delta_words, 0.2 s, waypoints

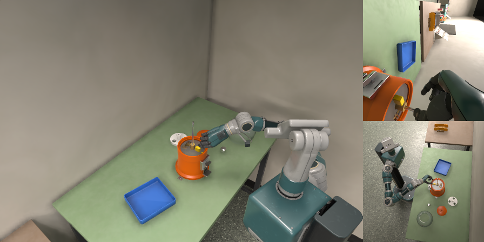R 96 840 916, -63 60 50, -62 1 -79, 18, tips 15 24 125, 15 70 126, 7 43 74, -10 41 65, -21 39 60. Base. Camera 1910, -1 61 79, 100 1 0

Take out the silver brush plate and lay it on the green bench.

R down 2 tipaway 0 close 1t500500500i500500500m500500500r500500500l501501499 B500500500
